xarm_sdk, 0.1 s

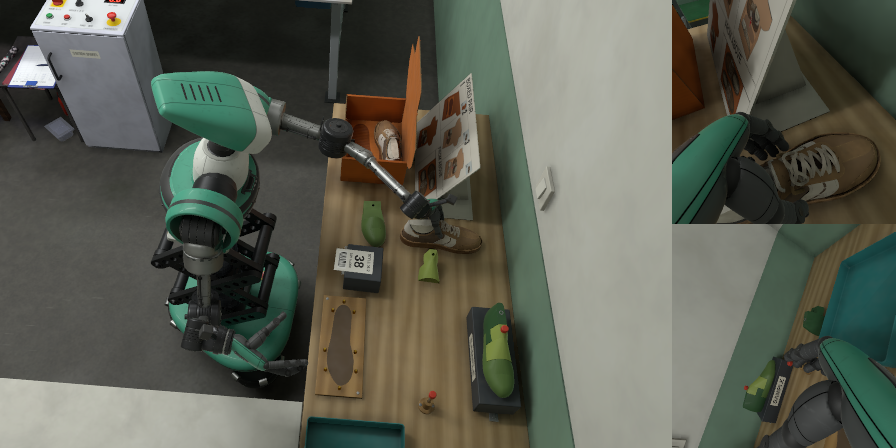R 343 -487 296, 81 58 3, 56 -77 -31, 96, tips 15 -12 123, 21 106 124, 4 106 125, -13 107 122, -28 104 102. L 702 51 79, 46 -16 -87, 0 -98 18, 59, tips 15 -9 124, 21 -83 125, 4 -84 125, -13 -87 122, -27 -82 111. Base. Camera 473 -989 1513, -5 57 -82, 99 15 4
right.set_servo_cartesian([343.3, -487.2, 295.9, -84.1, -71.9, -60.1])
right.set_gripper_position(850)
right.move_thumb(14.9, -12.1, 123.1)
right.move_index(21.1, 105.7, 124.2)
right.move_middle(3.9, 106.3, 125.3)
right.move_ring(-12.6, 106.7, 121.6)
right.move_little(-28.1, 104.4, 102.2)
left.set_servo_cartesian([701.7, 51.2, 79.0, 168.3, -27.1, 5.2])
left.set_gripper_position(525)
left.move_thumb(15.2, -9.2, 124.3)
left.move_index(20.6, -82.8, 125.2)
left.move_middle(3.6, -84.1, 125.2)
left.move_ring(-12.5, -87.2, 121.9)
left.move_little(-26.5, -82.3, 111.0)
base.move(0.0, 0.0, 0.0)

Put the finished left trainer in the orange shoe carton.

right.set_servo_cartesian([343.2, -487.1, 295.9, -84.1, -71.9, -60.1])
left.set_servo_cartesian([706.8, 51.7, 61.2, 168.3, -27.2, 5.2])
left.set_gripper_position(451)
left.move_thumb(15.2, -14.2, 124.3)
left.move_index(20.6, -77.8, 125.2)
left.move_middle(3.6, -79.2, 125.2)
left.move_ring(-12.5, -82.2, 121.9)
left.move_little(-27.5, -89.8, 109.0)
base.move(0.1, -0.1, 0.0)
